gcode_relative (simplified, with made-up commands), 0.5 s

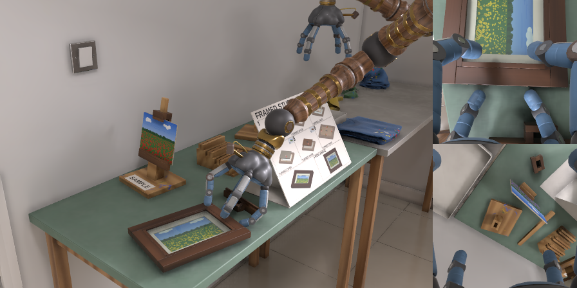R 717 -196 1131, 0 0 -100, 0 100 0, 195, tips 0 -110 179, 109 0 179, 0 109 179, -109 0 179. L 510 556 824, 10 65 -75, 78 42 46, 89, tips 0 53 179, 53 0 179, 1 -56 178, -55 1 177. Base. Camera -210 1306 1433, 66 -65 -37, -70 -71 0

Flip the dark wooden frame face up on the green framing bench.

T2 G91 G1 X-1.7 Y-9.3 Z8.6 A-8.1 B1.0 C-0.1 S80.0
T2 M100 (thumb) 0.0 -0.9 -0.1
T2 M100 (index) -1.0 0.1 0.2
T2 M100 (middle) -4.1 11.7 2.1
T2 M100 (ring) 10.7 -2.6 2.6
